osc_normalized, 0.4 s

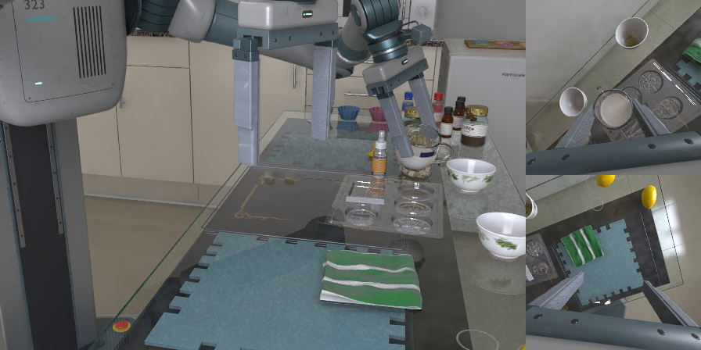R 655 -34 984, 0 0 -100, 0 -100 0, 128. L 617 412 877, 33 18 -93, -8 -97 -22, 77. Camera 1082 -574 1189, -61 71 -34, 76 65 1

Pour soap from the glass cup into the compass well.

[0.000, 0.001, 0.000, 0.000, 0.000, 0.000, -1.00, -0.014, -0.036, -0.198, 0.250, 0.309, 0.001, -0.04]
